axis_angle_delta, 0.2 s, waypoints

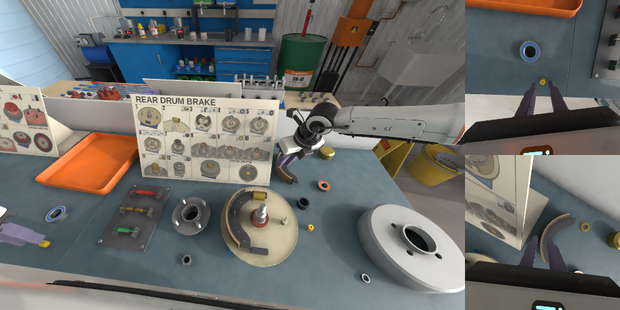R 558 -145 73, 26 11 -96, 38 -92 0, 26. L 210 589 56, 0 0 -100, 18 -98 0, 32. Base. Head 6 47. Camera 149 9 536, 68 7 -73, 11 -99 0

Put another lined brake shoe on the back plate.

right position: 0.1 0.0 -2.2; rotation: -0.78 0.63 0.00 0.7
left position: 0.0 0.0 0.0
base: 0.0 0.0 0.0
